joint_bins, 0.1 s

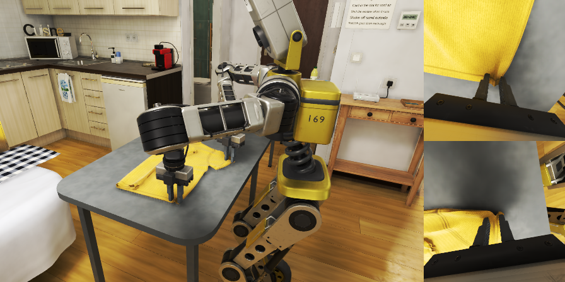R joints 89 34 -125 141 -119 69 42, 220 -123 14, 0 0 -100, -94 33 0, 21. L joints 96 51 -125 123 -105 63 -21, 337 204 14, 0 1 -100, -100 9 0, 22. Torso joints 377. Base. Camera 45 860 545, 23 -88 -41, -97 -26 2

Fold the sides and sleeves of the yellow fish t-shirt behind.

128 128 128 128 128 128 128 32 127 128 128 127 128 128 128 32 128 128 128 128
